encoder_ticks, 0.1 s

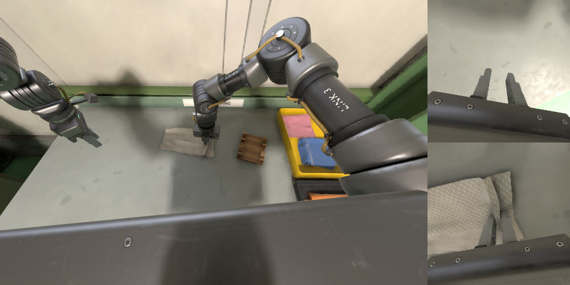R joints 97 -6 -127 89 -52 8 18, 488 -9 15, 0 0 -100, -23 -97 0, 12. L joints 123 56 -126 123 -74 12 -85, 428 386 182, 0 -1 -100, -84 -54 0, 29. Torso joints 723. Base. Head -5 58. Camera 118 -5 604, 53 -5 -85, -9 -100 0
3153,1983,603,3061,1453,2133,2257,12,3453,2684,619,3446,1204,2180,1086,29,723,0,0,2048,1990,2707

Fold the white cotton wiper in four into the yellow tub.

3151,1988,601,3067,1454,2128,2256,6,3453,2683,619,3444,1204,2181,1086,29,722,0,0,2048,1989,2707
